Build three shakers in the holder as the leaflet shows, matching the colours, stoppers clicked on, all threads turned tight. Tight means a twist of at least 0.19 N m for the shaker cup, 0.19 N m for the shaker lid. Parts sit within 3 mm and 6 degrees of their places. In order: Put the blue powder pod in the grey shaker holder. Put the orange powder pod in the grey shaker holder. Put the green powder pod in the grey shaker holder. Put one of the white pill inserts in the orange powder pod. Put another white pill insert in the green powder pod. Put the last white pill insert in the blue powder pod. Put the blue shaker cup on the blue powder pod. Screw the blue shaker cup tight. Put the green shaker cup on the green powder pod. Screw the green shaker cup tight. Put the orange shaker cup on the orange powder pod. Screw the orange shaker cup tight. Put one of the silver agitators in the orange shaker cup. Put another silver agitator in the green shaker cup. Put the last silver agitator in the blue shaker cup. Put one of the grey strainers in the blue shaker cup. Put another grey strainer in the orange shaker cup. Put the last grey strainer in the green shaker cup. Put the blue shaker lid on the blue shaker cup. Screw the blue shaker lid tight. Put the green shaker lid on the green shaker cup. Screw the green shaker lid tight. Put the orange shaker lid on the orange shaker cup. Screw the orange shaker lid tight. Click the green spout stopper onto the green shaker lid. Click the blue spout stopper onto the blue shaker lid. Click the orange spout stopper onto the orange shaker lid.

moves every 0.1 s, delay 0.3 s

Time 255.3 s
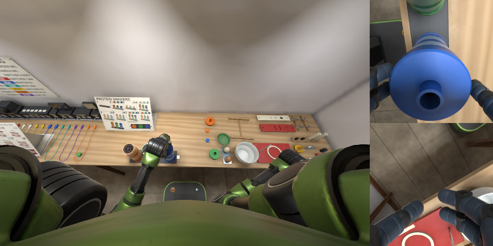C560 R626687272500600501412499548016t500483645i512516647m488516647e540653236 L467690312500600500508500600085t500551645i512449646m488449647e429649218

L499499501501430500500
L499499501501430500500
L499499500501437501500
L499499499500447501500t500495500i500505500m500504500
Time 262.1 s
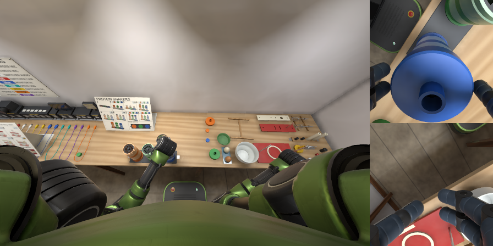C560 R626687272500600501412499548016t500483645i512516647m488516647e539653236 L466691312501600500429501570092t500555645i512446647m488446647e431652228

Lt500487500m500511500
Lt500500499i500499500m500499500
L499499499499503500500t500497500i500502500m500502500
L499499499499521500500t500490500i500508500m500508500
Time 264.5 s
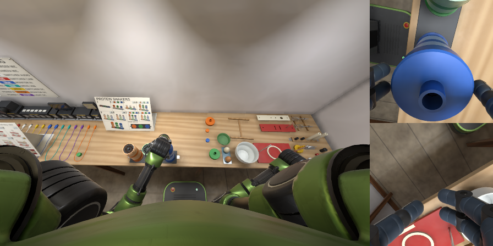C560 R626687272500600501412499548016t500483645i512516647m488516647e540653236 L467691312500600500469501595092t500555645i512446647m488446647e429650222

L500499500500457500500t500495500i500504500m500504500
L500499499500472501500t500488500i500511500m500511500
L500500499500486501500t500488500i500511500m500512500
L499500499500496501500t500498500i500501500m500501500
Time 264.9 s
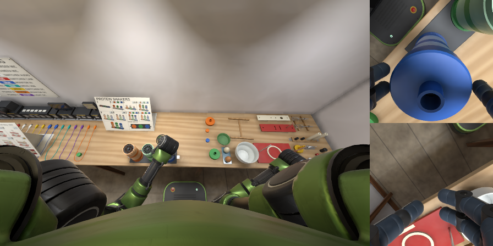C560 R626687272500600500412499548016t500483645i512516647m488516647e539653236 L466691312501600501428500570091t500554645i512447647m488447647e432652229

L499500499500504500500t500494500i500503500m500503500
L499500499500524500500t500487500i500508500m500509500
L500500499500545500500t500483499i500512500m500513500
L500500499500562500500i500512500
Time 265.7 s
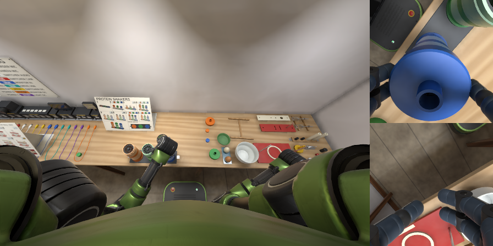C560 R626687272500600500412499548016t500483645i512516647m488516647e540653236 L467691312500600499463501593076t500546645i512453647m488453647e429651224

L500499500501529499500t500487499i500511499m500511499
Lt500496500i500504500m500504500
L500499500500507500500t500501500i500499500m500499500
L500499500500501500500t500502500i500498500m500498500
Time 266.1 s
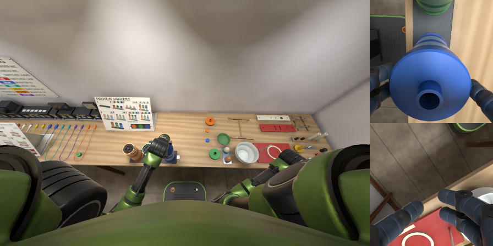C560 R626687272500600501412499548016t500483645i512516647m488516647e540653236 L467691313500600500513500599076t500546645i512453647m488453647e429649218

L500500500500496500500t500503500i500497500m500497500
L500500499500483499500t500504500i500496500m500496500
L499500499500469499500t500507500i500494500m500494500
L499500499500457500500i500496500m500496500
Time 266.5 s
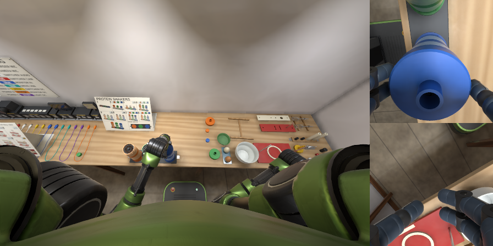C560 R626687272500600501412499548016t500483645i512516647m488516647e540653236 L467691313500600500518500598081t500549645i512451647m488451647e430649217

L499499500501453500500t500503500m500498500
L499499500501455500500
L499499500501462500500t500495500i500504500m500504500
L500499500500475500500t500488500i500511500m500511500
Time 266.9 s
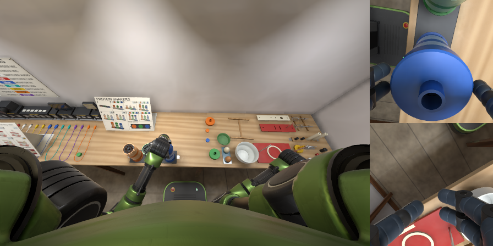C560 R626687272500600501412499548016t500483645i512516647m488516647e540653236 L467691312501600500481500598092t500555645i512446647m488446647e429650221

Lt500488500i500512500m500511500
L500499499500497501500t500498500i500501500m500501500
L500500499500503501500t500494500i500503500m500503500
L500500499500514500500t500487500i500509500m500508500
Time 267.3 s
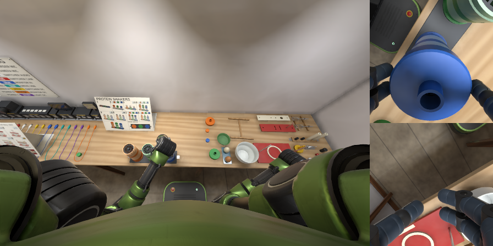C560 R626687272500600500412499548016t500483645i512516647m488516647e539653236 L467691312501600501450500587078t500548645i512452647m488453647e430651225

L500500499500525500500t500482499i500513500m500512500
L500500499500530500500t500484499m500512500
L500499499501530500500t500482498i500516499m500515499
L500499499501523500500
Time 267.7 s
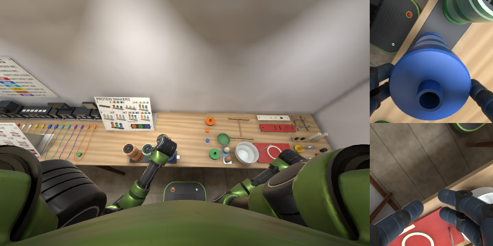C560 R626687272500600500412499548016t500483645i512516647m488516647e539653236 L467691313500600500459500591077t500546646i512452647m488453647e429651224

L500499499500517500500
L500499499500510500500m500514499
hold
hold
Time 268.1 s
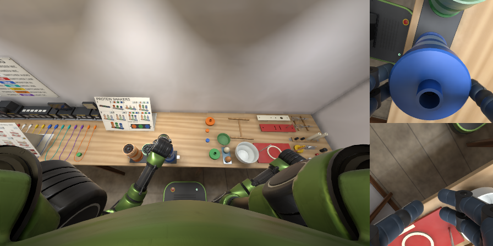C560 R626687272500600500412499548016t500483645i512516647m488516647e540653236 L467691313500600500484500599076t500546645i512452647m488454647e428650221

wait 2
L499499499t500491500i500508500m500506500
Lt500499500i500500501m500500501
L499498499t500502500i500499500m500498500
L499496499t500503500i500498500m500497500
L499488499t500504500i500497500m500497500
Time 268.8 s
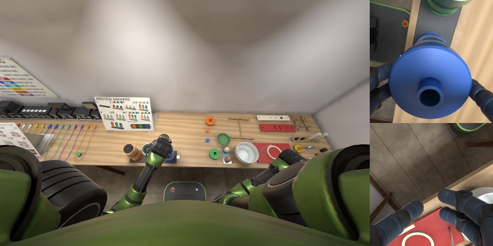C560 R626687272500600500412499548016t500483645i512516647m488516647e539653236 L467691313500600500487500599076t500546645i512452647m488454647e428650220

L499479499t500501500i500499500m500499500
L500473499t500510500i500491500m500491500
L500471499t500511500i500491500m500490500
L500479499
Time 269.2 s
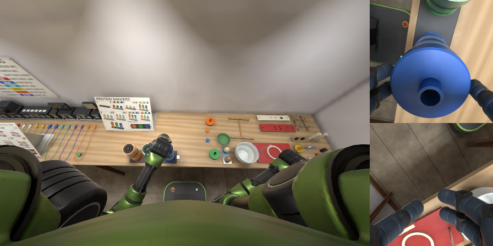C560 R626687272500600501412499548016t500483645i512516647m488516647e540653236 L467688313500600500489500599083t500550645i512449647m488450647e429650220

L500487499i500497499
hold
hold
hold
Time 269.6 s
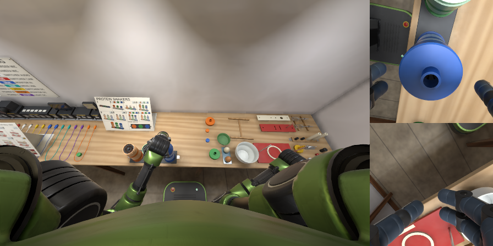C560 R626687272500600500412499548016t500483645i512516647m488516647e539653236 L467681312500600500489500599103t500560646i512440647m488441647e430651222

hold
B500498500
B500492500
B500484500
B499474500
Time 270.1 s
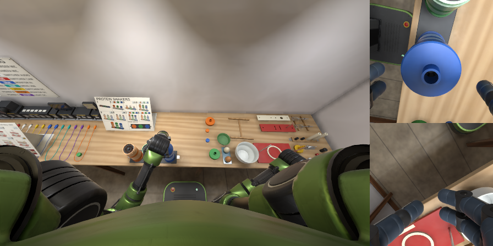C560 R626687272500600501412499548016t500483645i512516647m488516647e540653236 L467680312500600500489500599103t500561646i512440646m488441647e430651222

B499466500
B499458500
B499451500
B498445500
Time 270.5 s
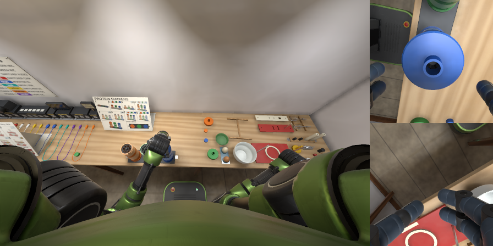C560 R627687272500600500412500548016t500483645i512516647m488516647e544653236 L468681312501600500489500599103t500561646i512440646m488441647e434651222

B498441499
B498437499
B499434500
B499433500
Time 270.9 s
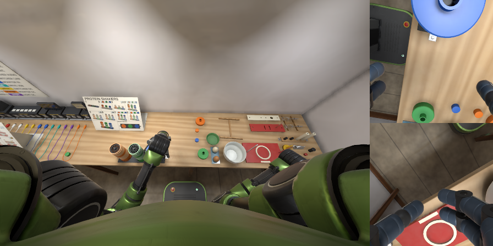C560 R626687272500600500412500548016t500483645i512516647m488516647e543653236 L467680312500600500489500599103t500561646i512440646m488441647e433651222

B498434500
L500500500 B498435499
B498437500
B499441500
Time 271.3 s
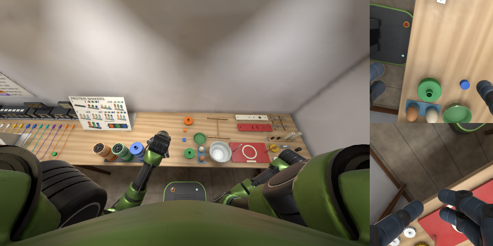C560 R626687272500600501412499548016t500483645i512516647m488516647e543653236 L467680312500600500489500599103t500561646i512440646m488441647e433651222

B499446500
B499452499
B499459500
B499467500
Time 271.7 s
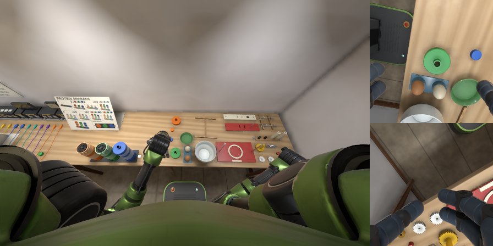C560 R625688272499600501412499548016t500483645i512516647m488516647e538653237 L466680313500600500489500599103t500561646i512440646m488441647e429651223

B499475500
B499484500
B500493500
hold
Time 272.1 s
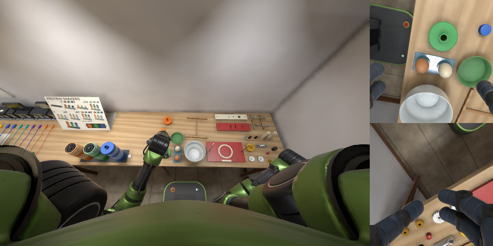C560 R625688272499600500412499548016t500483645i512516647m488516647e539653236 L466680312500600500489500599103t500561646i512440646m488441647e429651222

hold
hold
hold
hold
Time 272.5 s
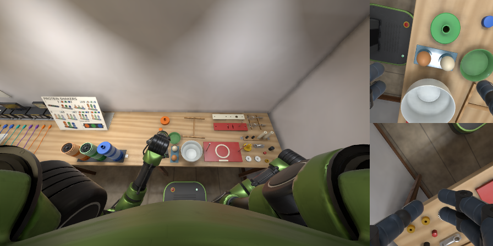C560 R626687272500600501412499548016t500483645i512516647m488516647e539653236 L466680313500600500489500599103t500561646i512440646m488441647e430651222

hold
R500504499e500505500 L500504499e500505500
R499512499e500513500 L499512499e500513500
R498521499e500521500 L498522499e500521500
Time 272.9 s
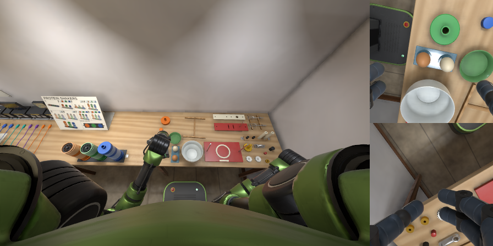C560 R626687272500600500412499548016t500483645i512516647m488516647e540653236 L467680313500600500489500599103t500561646i512440646m488441647e430651222

R499527499e500526500 L499528499e500526500
R500528500e500528500 L500528500e500528500
R500523500e501524500 L500522500e500524501
Le500516501
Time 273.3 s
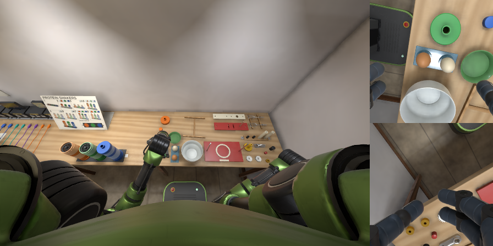C560 R626688272500600500412499548016t500483645i512516647m488516647e539654236 L467681313500600500489500599103t500561646i512440646m488441647e430652222

L500505499
hold
hold
L494510501500499500500
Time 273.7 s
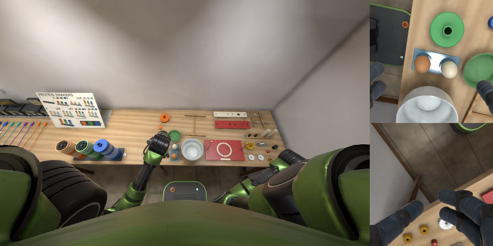C560 R626687272500600500412499548016t500483645i512516647m488516647e539653236 L467680313500600500489500599103t500561646i512440646m488441647e430651222

L487521504500498500500
R500500499 L479535508500497500500
L472545511500496500500
L468552512500495500500
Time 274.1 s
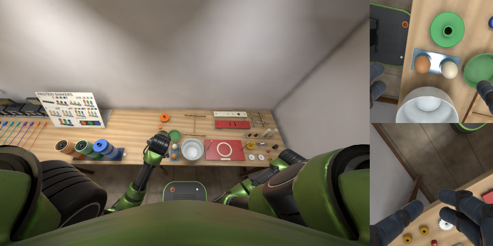C560 R626687272500600501412499548016t500483645i512516647m488516647e540653236 L466681313500600500489500599103t500561646i512440646m488441647e430650222

L467553513500495500500
L471547511500496500500
L476538509501497500500
L485524505501498500500
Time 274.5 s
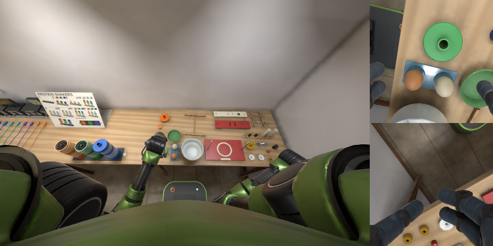C560 R626687272500600501412499548016t500483645i512516647m488516647e540653236 L457697317500600499484501599103t500561646i512440646m488441647e433650218

L492513502
hold
hold
L499500499
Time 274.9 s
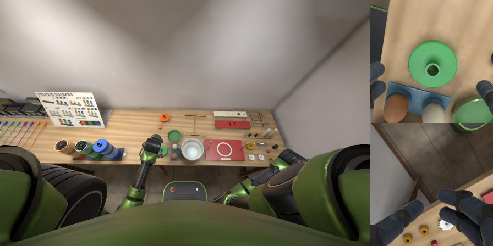C560 R626687272500600500412499548016t500483645i512516647m488516647e540653236 L451707319500600500481500598103t500561646i512440646m488441647e435650218

hold
hold
hold
L503510501
L507521501500499500500
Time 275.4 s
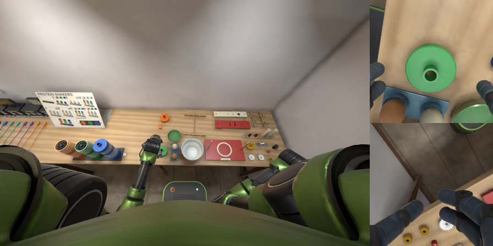C560 R626687272500600500412499548016t500483645i512516647m488516647e540653236 L451707319500600500481500598103t500561646i512440646m488441647e435650218

L508533502
L506539501
L503537500
L501531499t500496500i500505500m500503499
L500521499t500488500i500513500m500510499
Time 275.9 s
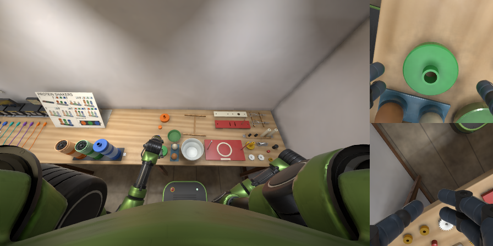C560 R626687272500600501412499548016t500483645i512516647m488516647e539653236 L453715320500600500480500598103t500561646i512440646m488441647e435650220

Lt500488500i500513500m500511500
Lt500488500i500513500m500512500
Lt500499500i500502500m500502500
Lt500494500i500505500m500505500
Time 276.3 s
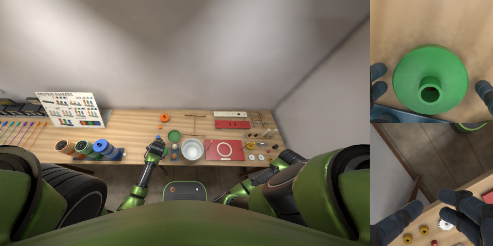C560 R626687272500600500412499548016t500483645i512516647m488516647e540653236 L453724320500600500480500598085t500552646i512450646m488448646e435651221

Lt500487499i500510500m500509500
Lt500482499i500514500m500513500
hold
L500498500t500482498i500516499m500515499
L500490500
L499479500i500516499
